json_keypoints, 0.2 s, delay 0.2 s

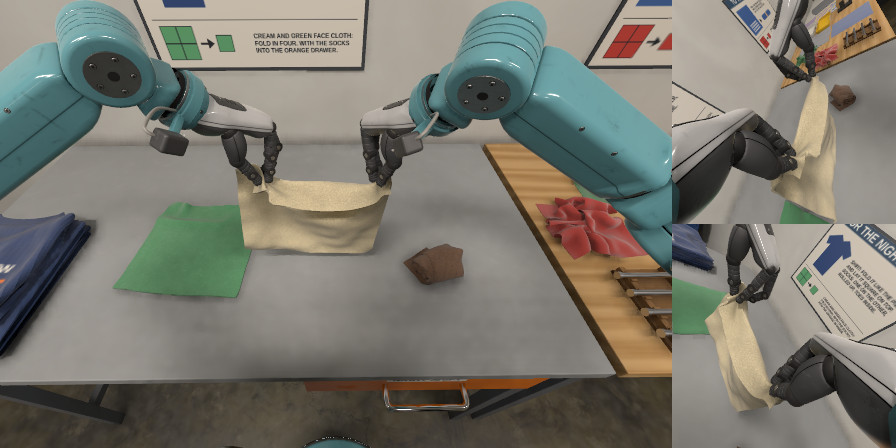R 490 -64 1105, 4 2 -100, 85 53 4, 0, tips 15 36 125, 21 48 125, 5 50 126. L 489 118 1104, 3 -2 -100, -68 73 -3, 2, tips 16 -40 124, 21 -55 127, 4 -59 123. Base. Head 0 49. Camera 136 0 1391, 66 0 -75, 0 -100 0
{"right": {"points": [485.4, -65.9, 1225.2, 481.5, -69.2, 1104.9, 498.5, -58.7, 1105.7], "thumb": [15.4, 36.2, 124.6], "index": [21.1, 47.9, 124.9], "middle": [5.0, 49.7, 125.7]}, "left": {"points": [485.7, 120.6, 1223.8, 481.6, 126.0, 1103.5, 496.3, 110.1, 1104.3], "thumb": [15.8, -40.1, 124.2], "index": [21.4, -54.8, 126.8], "middle": [4.1, -58.7, 122.5]}, "base": [0.0, 0.0, 0.000], "head": [0.001, 0.850]}

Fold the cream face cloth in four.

{"right": {"points": [487.3, -65.9, 1227.2, 482.3, -69.2, 1106.9, 499.3, -58.7, 1107.6], "thumb": [20.5, 76.1, 103.3], "index": [17.7, 21.9, 109.5], "middle": [4.9, 35.3, 116.9]}, "left": {"points": [486.6, 120.6, 1226.8, 483.1, 125.5, 1106.6, 496.9, 110.6, 1107.3], "thumb": [19.9, -77.1, 102.5], "index": [18.5, -24.5, 110.6], "middle": [4.4, -52.9, 119.8]}, "base": [-0.1, -0.2, 0.000]}
